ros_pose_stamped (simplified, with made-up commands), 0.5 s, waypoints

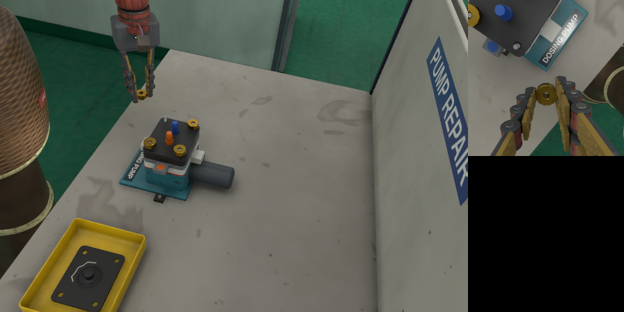R 458 -84 184, 0 0 -100, -96 -28 0, 25. Camera 524 -852 737, 16 69 -71, 99 -13 10
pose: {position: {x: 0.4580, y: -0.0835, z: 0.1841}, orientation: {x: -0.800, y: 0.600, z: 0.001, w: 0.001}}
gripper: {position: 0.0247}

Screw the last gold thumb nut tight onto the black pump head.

pose: {position: {x: 0.5131, y: -0.1296, z: 0.1759}, orientation: {x: -0.882, y: 0.471, z: 0.001, w: 0.000}}
gripper: {position: 0.0142}
